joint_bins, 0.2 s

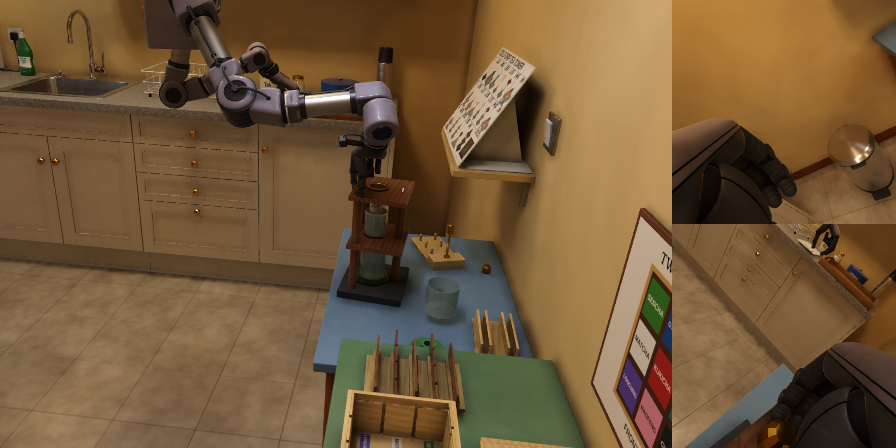R joints 19 47 75 82 -102 -92, 433 -498 304, 1 0 -100, 3 100 0, 22, tips 16 28 124, 22 67 125, 5 63 125, -11 40 66, -27 37 60. L joints -20 2 139 0 -80 -1, 347 285 321, 3 5 -100, -100 2 -2, 31, tips 15 -24 125, 23 -70 125, 5 -69 125, -11 -40 66, -27 -37 59. Torso joints 700. Base. Camera 99 -1790 792, 19 89 -40, 98 -19 5

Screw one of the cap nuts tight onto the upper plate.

99 147 153 148 179 180 0 130 145 122 127 118 126 128 120 123 128 128 125 128 128 125 128 128 128 128 128 128 82 128 128 128 128 128 128 128 128 128 128 128 128 128 128 128 128 128 128 128
